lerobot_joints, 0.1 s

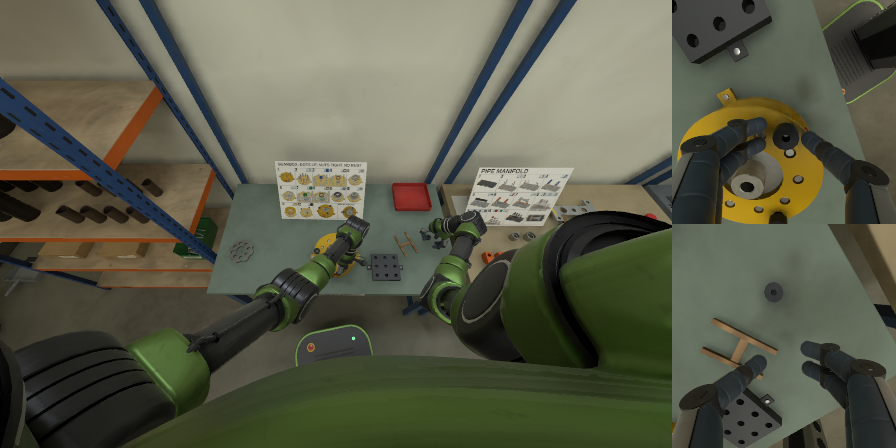R joints 47 13 69 40 -85 84, 444 -509 918, 0 0 -100, -71 -70 0, 35, tips 0 -27 146, 12 25 147, -12 26 147. L joints -45 29 43 3 -112 3, 408 -114 909, 0 -2 -100, -74 67 -1, 35, tips 0 27 145, 12 -26 146, -12 -26 147. Torso joints 839. Base. Head -11 60. Camera 100 -16 1827, 49 -9 -87, -19 -98 0
{"right_j1.pos": 47.1, "right_j2.pos": 13.3, "right_j3.pos": 69.3, "right_j4.pos": 40.1, "right_j5.pos": -85.3, "right_j6.pos": 83.8, "right_grip.pos": 28, "right_thumb_x.pos": 0.0, "right_thumb_y.pos": -26.7, "right_thumb_z.pos": 145.6, "right_index_x.pos": 11.5, "right_index_y.pos": 25.4, "right_index_z.pos": 146.6, "right_middle_x.pos": -11.5, "right_middle_y.pos": 25.6, "right_middle_z.pos": 146.7, "left_j1.pos": -44.9, "left_j2.pos": 29.3, "left_j3.pos": 43.4, "left_j4.pos": 2.6, "left_j5.pos": -111.6, "left_j6.pos": 2.7, "left_grip.pos": 28, "left_thumb_x.pos": 0.0, "left_thumb_y.pos": 26.7, "left_thumb_z.pos": 145.4, "left_index_x.pos": 11.5, "left_index_y.pos": -25.7, "left_index_z.pos": 146.2, "left_middle_x.pos": -11.5, "left_middle_y.pos": -25.7, "left_middle_z.pos": 146.7, "t1.pos": 838.8, "forward.pos": 0.0, "left.pos": 0.0, "turn_left.pos": 0.0, "pan.pos": -10.7, "tilt.pos": 60.1}

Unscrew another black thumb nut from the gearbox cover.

{"right_j1.pos": 47.1, "right_j2.pos": 13.3, "right_j3.pos": 69.4, "right_j4.pos": 40.1, "right_j5.pos": -85.3, "right_j6.pos": 83.8, "right_grip.pos": 28, "right_thumb_x.pos": 0.0, "right_thumb_y.pos": -26.6, "right_thumb_z.pos": 145.7, "right_index_x.pos": 11.5, "right_index_y.pos": 25.4, "right_index_z.pos": 146.8, "right_middle_x.pos": -11.5, "right_middle_y.pos": 25.1, "right_middle_z.pos": 147.1, "left_j1.pos": -50.2, "left_j2.pos": 26.7, "left_j3.pos": 47.8, "left_j4.pos": -21.0, "left_j5.pos": -108.5, "left_j6.pos": -32.9, "left_grip.pos": 28, "left_thumb_x.pos": 0.0, "left_thumb_y.pos": 26.6, "left_thumb_z.pos": 145.4, "left_index_x.pos": 11.5, "left_index_y.pos": -25.5, "left_index_z.pos": 146.2, "left_middle_x.pos": -11.5, "left_middle_y.pos": -25.8, "left_middle_z.pos": 146.6, "t1.pos": 838.8, "forward.pos": 0.0, "left.pos": 0.0, "turn_left.pos": 0.0, "pan.pos": -10.6, "tilt.pos": 60.1}
